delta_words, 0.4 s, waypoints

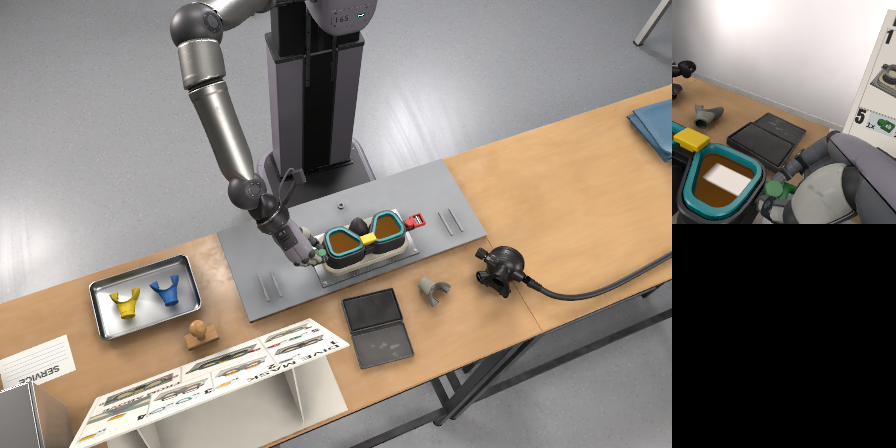R 28 1081 543, 55 82 18, 35 -3 -94, 5, tips 13 26 104, 13 51 105, 6 38 54, -8 36 48. Base. Camera 1163, 5 87 49, 100 -5 0

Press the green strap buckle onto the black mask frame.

R down 1 away 1 tipaway 0 close 1t500499500i500501500m500500499r500500499 B500500500
